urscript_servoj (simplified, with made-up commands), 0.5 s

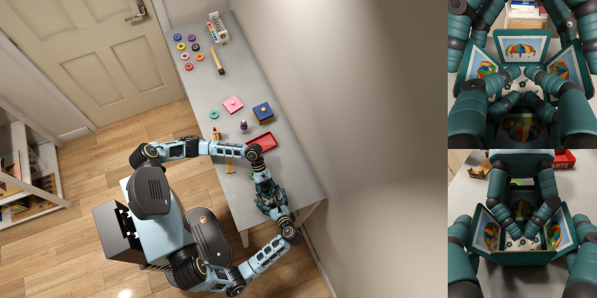R joints 18 19 -11 93 -102 85 -157, 489 -78 50, 7 86 -50, 100 -7 1, 112, tips 19 -67 131, 19 67 131, -19 64 132, -19 -64 132. L joints 38 16 -43 81 -103 72 -149, 492 -53 29, -5 -76 -64, -100 7 -1, 3, tips 19 9 131, 19 -10 131, -19 -9 131, -19 9 131. Torso joints 706. Base. Camera 245 -352 1492, 10 38 -92, 90 -43 -8
right: servoj([0.3203, 0.3259, -0.1903, 1.6258, -1.7736, 1.4875, -2.7441])
right: rq_move(0)
right: set_thumb([0.019, -0.067, 0.131])
right: set_index([0.019, 0.067, 0.131])
right: set_middle([-0.019, 0.064, 0.132])
right: set_ring([-0.019, -0.064, 0.132])
left: servoj([0.6699, 0.2739, -0.7548, 1.4183, -1.7895, 1.2558, -2.5920])
left: rq_move(249)
left: set_thumb([0.019, 0.009, 0.131])
left: set_index([0.019, -0.010, 0.131])
left: set_middle([-0.019, -0.009, 0.131])
left: set_ring([-0.019, 0.009, 0.131])
set_torso([0.706])
set_base([0.000, 0.000, 0.0000])

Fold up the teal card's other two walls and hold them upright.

right: servoj([0.3137, 0.3426, -0.1799, 1.5993, -1.7531, 1.4956, -2.7838])
right: set_thumb([0.019, -0.066, 0.131])
right: set_index([0.019, 0.066, 0.131])
right: set_middle([-0.019, 0.065, 0.131])
right: set_ring([-0.019, -0.065, 0.131])
left: servoj([0.6994, 0.3631, -0.7141, 1.5272, -1.7518, 1.3376, -2.5164])
left: rq_move(250)
left: set_thumb([0.019, 0.009, 0.130])
left: set_index([0.019, -0.009, 0.131])
left: set_ring([-0.019, 0.012, 0.132])
